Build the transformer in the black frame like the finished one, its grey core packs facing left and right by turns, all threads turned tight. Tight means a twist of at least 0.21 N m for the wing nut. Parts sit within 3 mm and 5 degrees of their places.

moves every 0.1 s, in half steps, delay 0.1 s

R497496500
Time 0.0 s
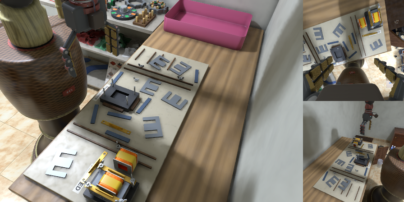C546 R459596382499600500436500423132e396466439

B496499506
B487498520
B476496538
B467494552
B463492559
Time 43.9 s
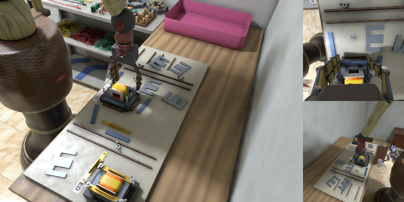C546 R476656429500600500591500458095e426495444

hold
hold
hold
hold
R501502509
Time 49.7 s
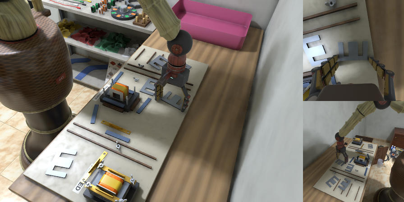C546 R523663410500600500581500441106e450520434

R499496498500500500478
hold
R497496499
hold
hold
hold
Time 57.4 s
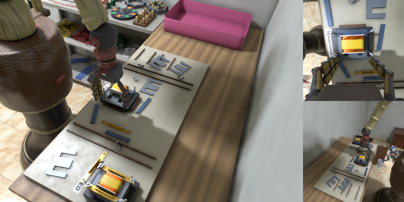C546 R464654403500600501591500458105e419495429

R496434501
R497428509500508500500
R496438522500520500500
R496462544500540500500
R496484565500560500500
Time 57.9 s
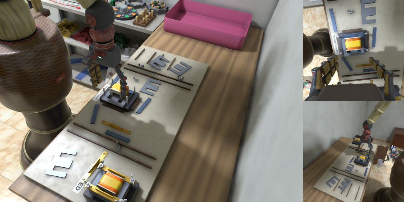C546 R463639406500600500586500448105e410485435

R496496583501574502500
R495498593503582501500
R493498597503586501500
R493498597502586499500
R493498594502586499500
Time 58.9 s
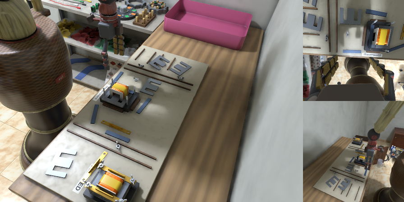C546 R461641449500600499465499406106e408481457

R498562504
R497558499
R497542499
R496526501
R496510501
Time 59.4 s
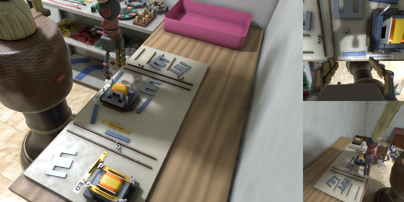C546 R461655450499600500461500408105e419490456

hold
hold
hold
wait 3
R498498497
hold
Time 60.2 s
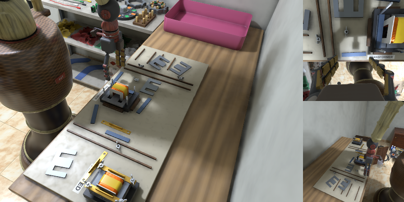C546 R461656451500600500462500408105e420491456

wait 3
R497496499
hold
hold
R497504499
R499512498
R498520497
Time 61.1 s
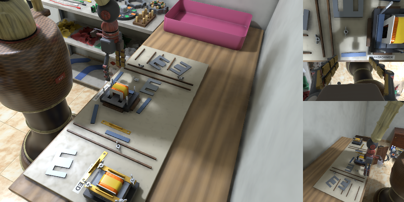C546 R460657450500600500462500408105e421491456

R498524497
R494520499
R496512501
hold
R497498499
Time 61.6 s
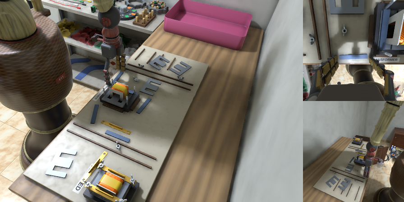C546 R460663450500600500462500408105e425495455

R499498498500500500478
R499498498
hold
hold
hold
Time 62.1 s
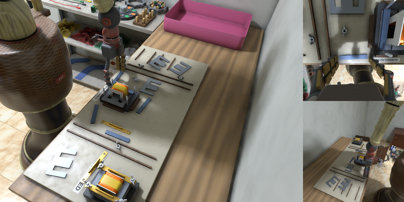C546 R461663450499600500462500408102e425495455

hold
hold
hold
hold
hold
R497484499
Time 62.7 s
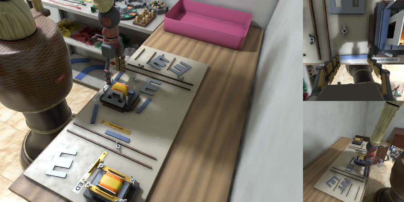C546 R461663450499600500462500408095e425495455

R497466499
R497438499
R496420498
R499414491500494500500
R499424481500484500500
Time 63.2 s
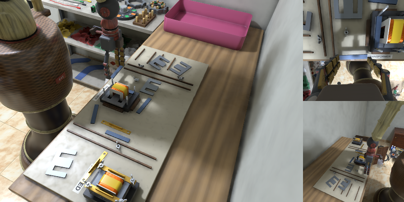C546 R460652450500600500462500408095e416487456

R501448456500464500500
R501474434500442500500
R502490414498428501500
R501494405498420501500
R502496402497416499500
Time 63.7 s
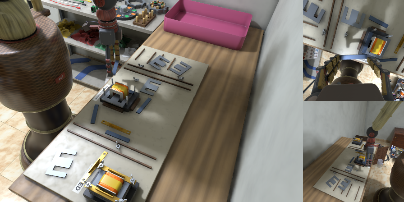C546 R461640437500600501501501400095e408482451

R500498403497414499500
R501498405497416499500
R502498407497418499500
R502500417497426499500
R499508431497440499500
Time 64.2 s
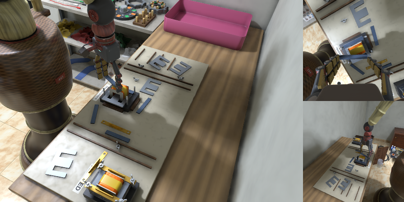C546 R462640411500600501572501430095e410485438

R499528455497460499500
R499548477497478499500
R501554494
R502546506499498498500
R503530512
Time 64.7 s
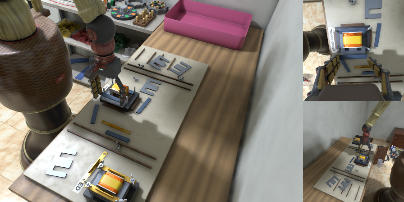C546 R463649401499600501590501457095e415492430

R502516513
hold
R498498501
hold
hold
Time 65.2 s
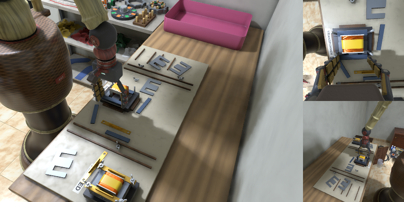C546 R463654403500600500591500458095e418494429

hold
hold
hold
R498498501500500500511
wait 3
R497496499
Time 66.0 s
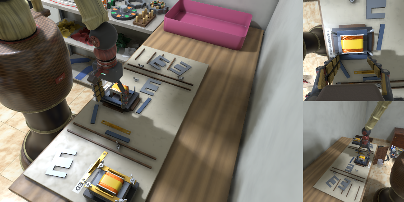C546 R464655403500600500591500458095e418495429

hold
hold
hold
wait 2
R494504492
R489512483
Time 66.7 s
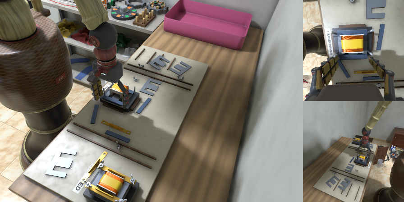C546 R463654403500600500591500458106e418494429

R481514486
R472510497
R456504513
R444498524
R447496529
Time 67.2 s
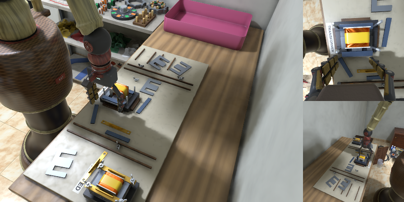C546 R458658401500600501591500457106e417495427

R460498527
R485498527
R504498527
R507498522
R506498515
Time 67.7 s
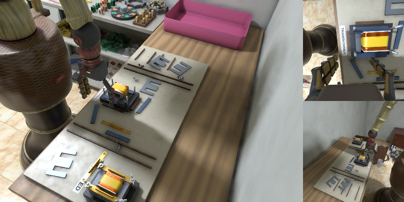C546 R450658408500600500591500457106e414493431

R501496509
hold
hold
hold
R497490495
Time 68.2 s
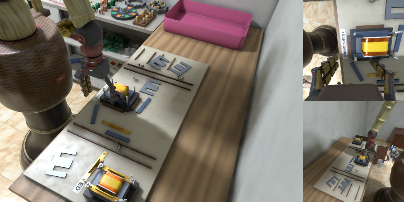C546 R451658411500600500591500457106e415493432

R494478492
R496456493
R499438498500498500500
R508432512500492500500
R519438528501486502500
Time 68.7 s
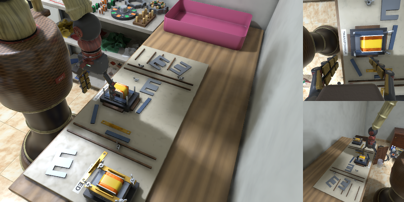C546 R451650410500600500591500458106e409487434

R536460546502476503500
R548484564502466503500
R558498579502460503500
R563498586505456504500
R565496589505454504500
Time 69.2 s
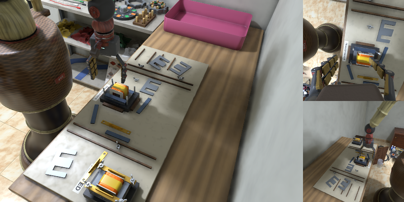C546 R461641423497600501598503482106e410484444

R564496587506452501500
R564498587506452501500
R564498587508454502500
R567498588508454502500
R565496586507454500500
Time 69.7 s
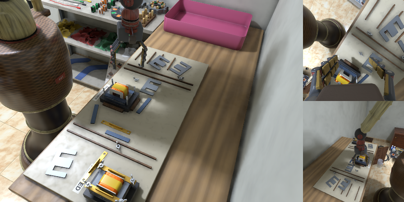C546 R479641447493600502597507525106e422488455

R564498587508454502500
R564498587508454502500
R564496584510454500500
R560498582510456500500
R554508572509462499500
